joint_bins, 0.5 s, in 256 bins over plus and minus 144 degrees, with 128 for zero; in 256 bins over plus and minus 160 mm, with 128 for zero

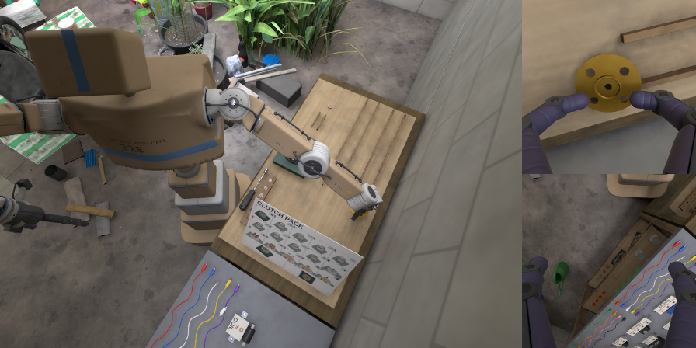R joints 144 27 -112 105 -84 46 71, 340 -228 1274, 0 0 -100, 0 100 0, 126, tips 0 -74 146, 0 74 147. L joints 61 57 -125 18 -45 33 34, 242 760 879, -8 20 -98, -74 65 19, 39, tips 0 28 130, 0 -28 131. Torso joints 628. Base. Camera 511 361 1961, -39 -2 -92, 5 100 -4

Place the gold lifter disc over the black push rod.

128 128 128 128 128 128 128 255 128 128 128 128 128 128 124 125 122 125 136 134 137 79 128 128 128 128 128 128 128 128 128 128
